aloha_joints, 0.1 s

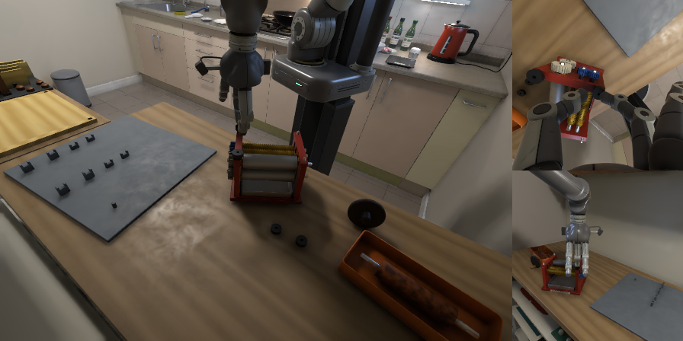R joints -88 37 -76 120 25 68 79, 454 197 167, 0 0 -100, -33 -94 0, 20, tips 0 -30 176, 30 123 159, 0 14 172, -30 124 157. Torso joints 792. Base. Camera 746 681 480, -45 -62 -65, -84 54 7
[-1.529, 0.654, -1.320, 2.102, 0.441, 1.186, 1.378, 0.13, 0.000, -0.030, 0.176, 0.030, 0.123, 0.159, 0.000, 0.014, 0.172, -0.030, 0.124, 0.157, 0.792, 0.000, 0.000, 0.000]

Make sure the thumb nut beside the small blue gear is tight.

[-1.528, 0.651, -1.321, 2.108, 0.440, 1.184, 1.376, 0.38, 0.000, -0.032, 0.176, 0.030, 0.125, 0.156, 0.000, 0.050, 0.180, -0.030, 0.124, 0.157, 0.791, 0.000, 0.000, 0.000]
